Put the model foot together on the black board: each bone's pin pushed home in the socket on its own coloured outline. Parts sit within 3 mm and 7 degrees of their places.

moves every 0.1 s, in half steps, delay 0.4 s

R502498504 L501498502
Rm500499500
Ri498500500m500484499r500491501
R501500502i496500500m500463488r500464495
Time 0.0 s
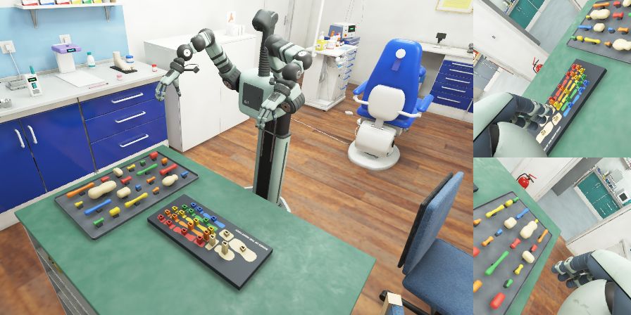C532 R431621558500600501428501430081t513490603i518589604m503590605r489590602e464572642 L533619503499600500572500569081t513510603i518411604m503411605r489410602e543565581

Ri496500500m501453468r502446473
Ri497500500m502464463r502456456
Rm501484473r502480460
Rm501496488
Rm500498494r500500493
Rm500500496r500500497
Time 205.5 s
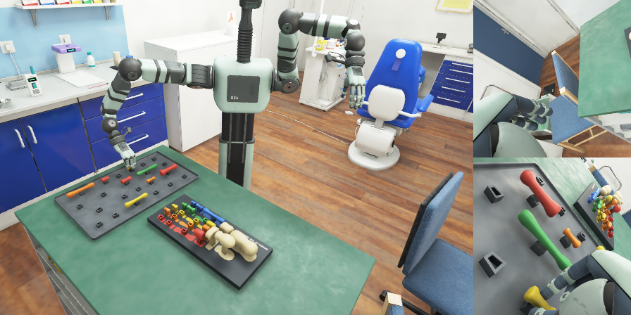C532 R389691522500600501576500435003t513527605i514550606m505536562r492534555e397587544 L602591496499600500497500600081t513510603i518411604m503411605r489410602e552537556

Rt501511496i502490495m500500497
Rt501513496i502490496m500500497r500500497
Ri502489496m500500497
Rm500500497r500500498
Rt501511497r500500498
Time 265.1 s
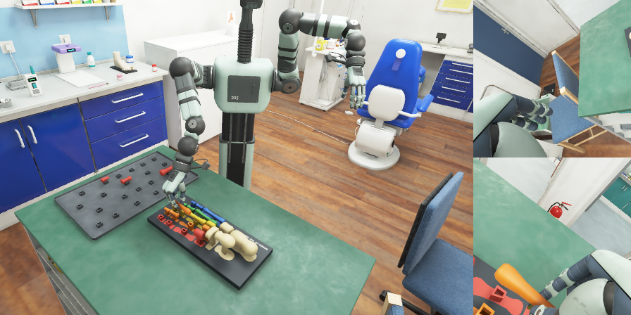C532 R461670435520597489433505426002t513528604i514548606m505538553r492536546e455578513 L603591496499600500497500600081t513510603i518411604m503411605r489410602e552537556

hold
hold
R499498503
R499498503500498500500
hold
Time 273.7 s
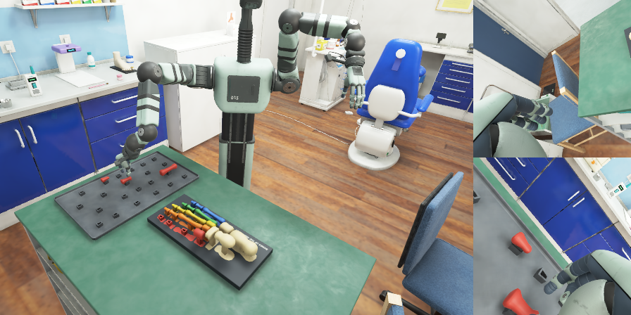C532 R391684498500600500424500565016t513519605i513559605m506536563r492534555e422586520 L602591496499600500497500600081t513510603i518411604m503411605r489410602e552537556

R502510504
hold
R501500502
Rt500503500i500499500
Rt500506500i500496500
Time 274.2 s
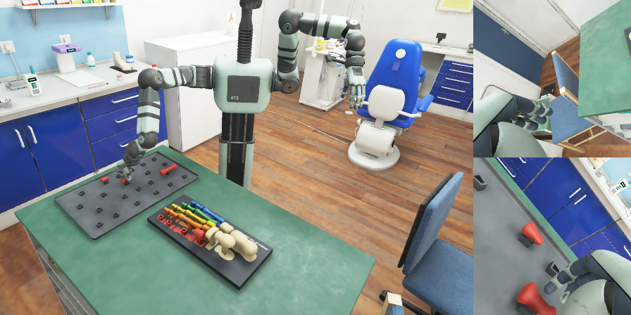C532 R391690498500600500424500565016t513519605i513559605m506536563r492534555e422590519 L602591496499600500497500600081t513510603i518411604m503411605r489410602e552537556

hold
Rt500505500i500496500
Rt500505500i500496500
Rt500505500i500496500
Rt500505500i500496500
Rt500501500i500499500
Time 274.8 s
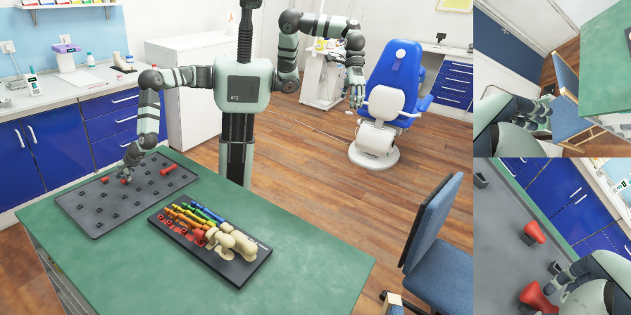C532 R390691498500600500424500565010t513524605i513556605m506536563r492534555e422590519 L602591496499600500497500600081t513510603i518411604m503411605r489410602e552537556

Rt500505498i500496499m500500499
Rt501509496i502492497m500500497r500500498
Rt501511496i502491497
Rt501510497i502490497m500500497r500500497
Rm500500497
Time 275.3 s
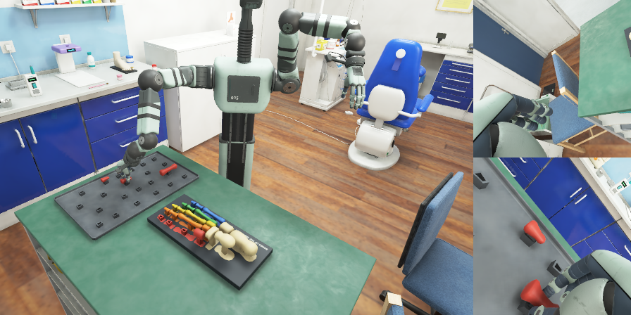C532 R391691498500600500424500565005t513527605i513553606m506536563r492534555e422590519 L602591496499600500497500600081t513510603i518411604m503411605r489410602e552537556

Rr500500498
Ri501491497m500500497r500500498
hold
Rm500500497r500500498
R503498503
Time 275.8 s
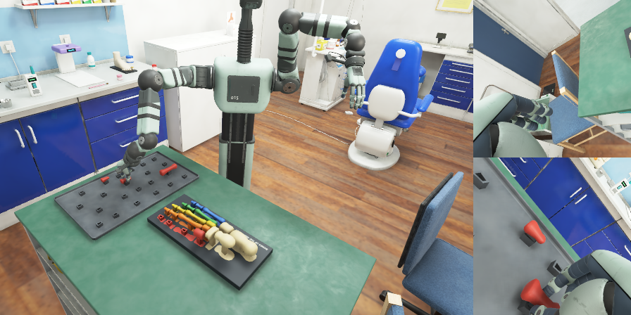C532 R390691498500600500424500565003t513529604i514552605m506537558r492534552e422590519 L602591496499600500497500600081t513510603i518411604m503411605r489410602e552537556

Rm500500498r500501498
R503496501
hold
Rm500501499r500501499
hold
R502496504
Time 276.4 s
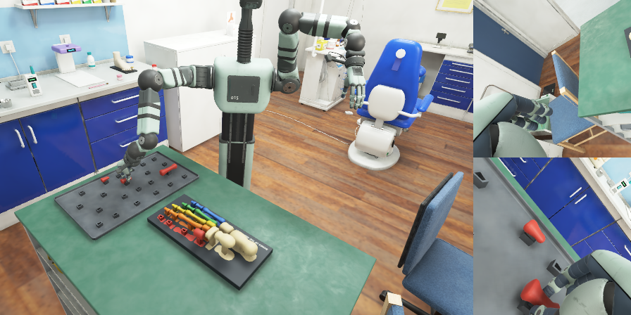C532 R391691498500600500424500565003t513529604i513552605m506537554r492534549e422590519 L602591496499600500497500600081t513510603i518411604m503411605r489410602e552537556

R502492504
R501486502
R501480502
R504466500500496500500
R509450496500488500500
R517440484500478500500
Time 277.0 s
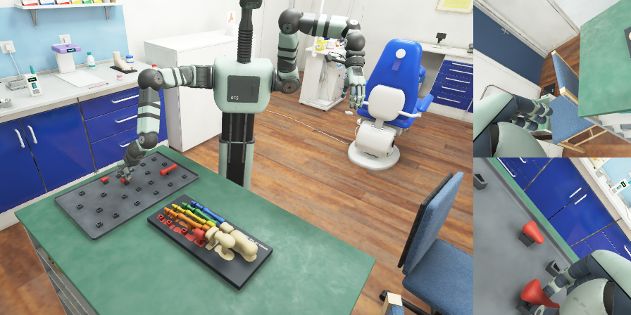C532 R391689498500600500424500565004t513529604i513552605m506538553r492535548e422589519 L602591496499600500497500600081t513510603i518411604m503411605r489410602e552537556

R528444473501470502500
R539454463501466502500
R547468455501464502500
R549480452501462502500
R551486449501462502500
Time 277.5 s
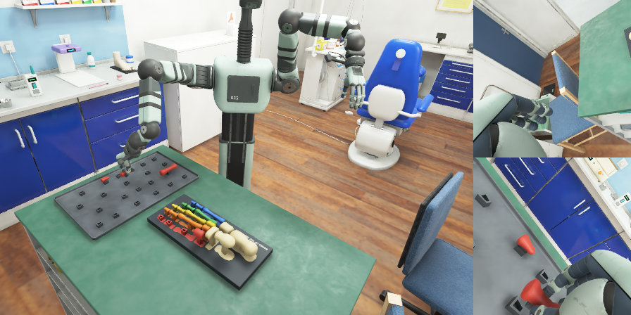C532 R395676494500600500414500551004t513529604i513552605m506538553r492535548e424579521 L602591497499600500497500600081t513510603i518411604m503411605r489410602e552537556

R551492451501462502500
R551496451498462501500
R551498451498462501500
R549498450499464503500
R551498449499464503500
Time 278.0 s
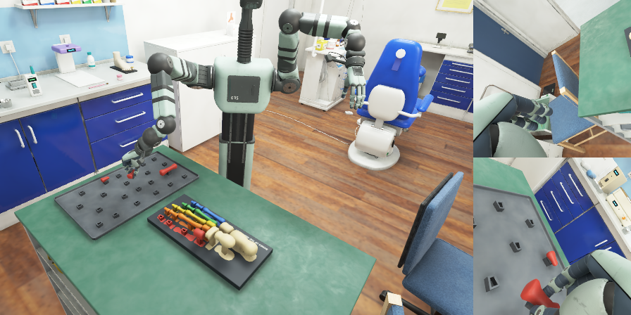C532 R407672481498600501402498522004t513529604i513552605m506538553r492535548e435575518 L602591496499600500497500600081t513510603i518411604m503411605r489410602e552537556

R551498449500462500500
R549498450500462500500
R549498450498464501500
R549498450498464501500
R549498450498462501500
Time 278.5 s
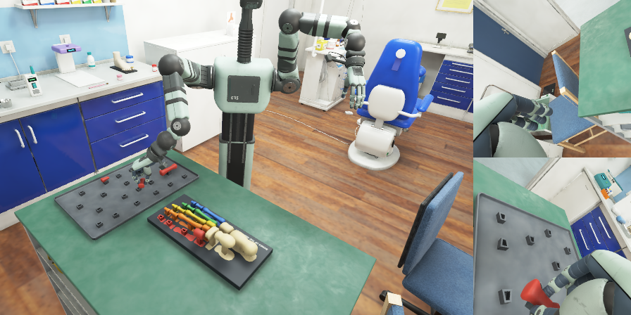C532 R420672467497600500401497487004t513529604i513552605m506538553r492535548e445575515 L603591496499600500497500600081t513510603i518411604m503411605r489410602e552537556

R549498450498462501500t502509497r500501499
R549498450496462502500
R549500452496462502500
R549500452498464501500
R546508453498464501500
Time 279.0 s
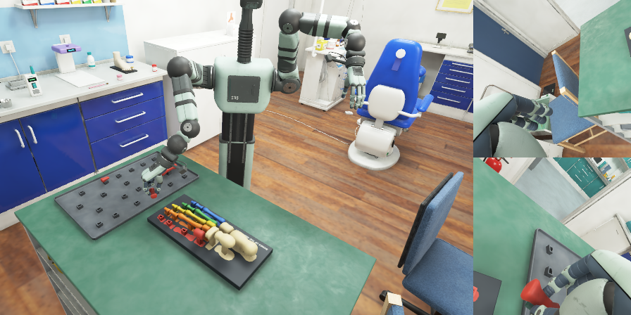C532 R434672452497600498413496451004t513529604i513552605m506538553r492536547e452576513 L603591496499600500497500600081t513510603i518411604m503411605r489410602e552537556

R541524457498464501500
R527536472498472501500
R513540488498484501500
R504530498
hold
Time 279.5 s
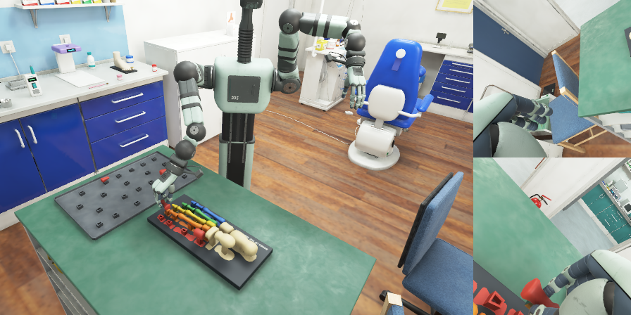C532 R446675440497600495432495427004t514529604i513552605m506538553r492536547e458581511 L603591496499600500497500600081t513510603i518411604m503411605r489410602e552537556

R499500503
hold
hold
hold
hold
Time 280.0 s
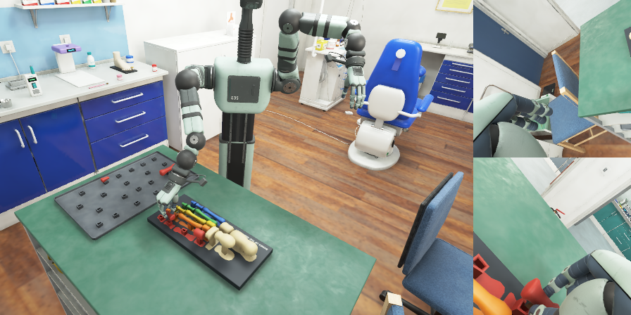C532 R447681438497600495437494422004t514529604i513552605m506538553r492536547e458586510 L603591496499600500497500600081t513510603i518411604m503411605r489410602e552537556

R497500503
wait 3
R499500503499494503500
R498502501498488505500
R498506501
R499508503
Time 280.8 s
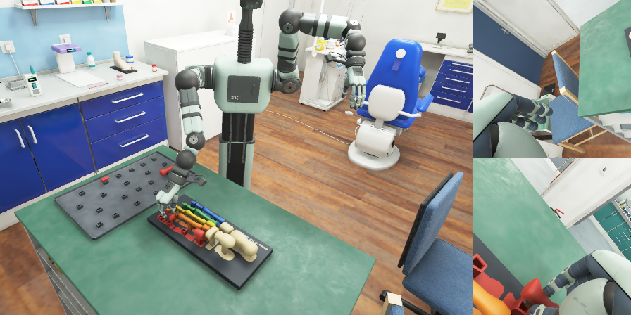C532 R447681438497600494437494422004t514529604i513552605m506538553r492536547e458586510 L603591496499600500497500600081t513510603i518411604m503411605r489410602e552537556

R499506503
R501504502
R501504502
R502506504
R500506504
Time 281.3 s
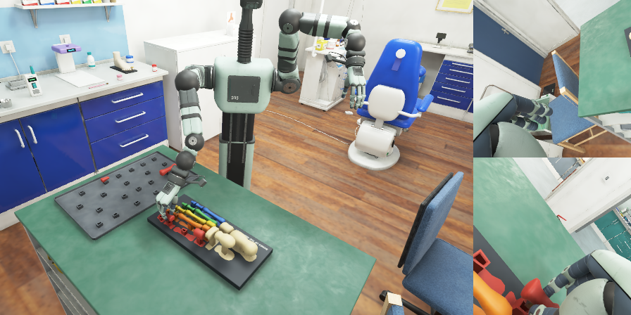C532 R447683437495600493442492419004t514529604i513552605m506538553r492536547e458587510 L603591496499600500497500600081t513510603i518411604m503411605r489410602e552537556

R499504503
hold
hold
hold
R499502503
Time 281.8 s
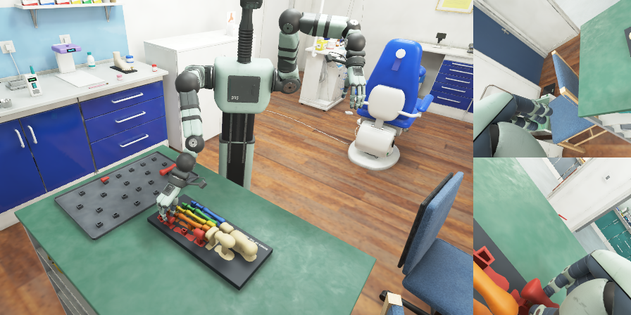C532 R447685438495600493442492419004t514529604i513552605m506538553r492536547e458588510 L603591496499600500497500600081t513510603i518411604m503411605r489410602e552537556

R499506503
R499508503
R501506502t500507498i501493498
Rt500502499i500498499
Rt500499500i500501500
hold
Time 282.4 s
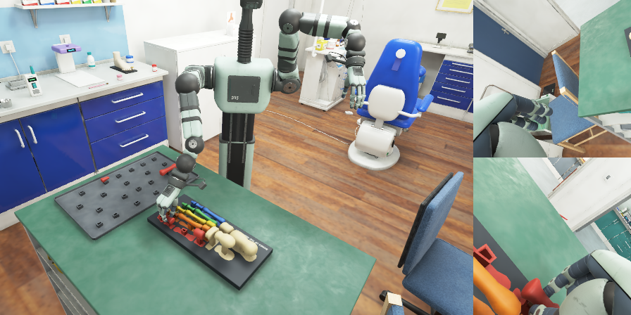C532 R447686437495600493442492419004t514529604i513552605m506538553r492536547e458590509 L603591496499600500497500600081t513510603i518411604m503411605r489410602e552537556

Rt500499500i500501500
Rt500499500
Rt500497500i500502500
hold
Rt500497500m500499503r500499502
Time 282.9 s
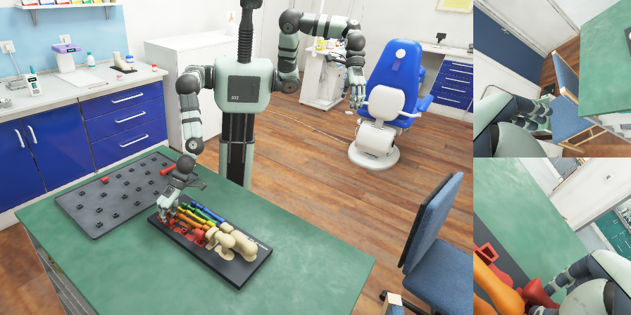C532 R447686437495600493442492419006t513527604i513554605m506538553r492536547e458590509 L603591496499600500497500600081t513510603i518411604m503411605r489410602e552537556

R499498503t500498500m500499506r500498505
Rt500498500r500498505
hold
Rt500498500
hold
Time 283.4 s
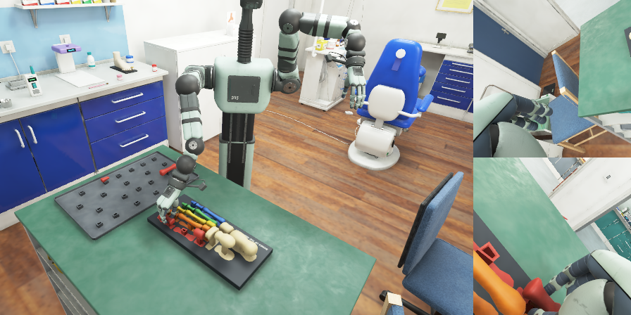C532 R447686437495600493442492419010t513524604i513556605m506537556r492535549e458590509 L603591496499600500497500600081t513510603i518411604m503411605r489410602e552537556

R499496503t499498501
R500478504
R496458506t499495501i499503500r500500501
R481448516500510500500t500497500m500500502r500500502
R463452532500522500500r500500503
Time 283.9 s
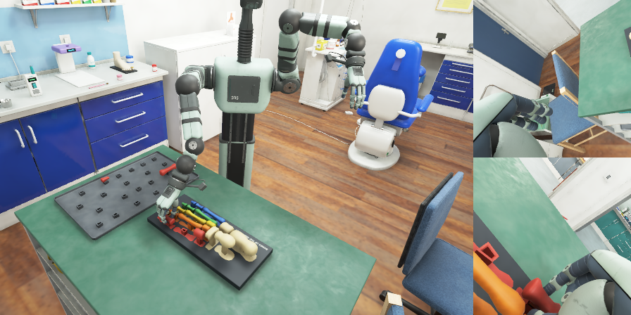C532 R447686437495600494442492419011t513523604i513556605m506537559r492534552e458590509 L603591496499600500497500600081t513510603i518411604m503411605r489410602e552537556

R448468543502532499500
R440484548502536499500m499500502
R437494552501538497500
R437498552501538497500
R437500552502538499500m500500501
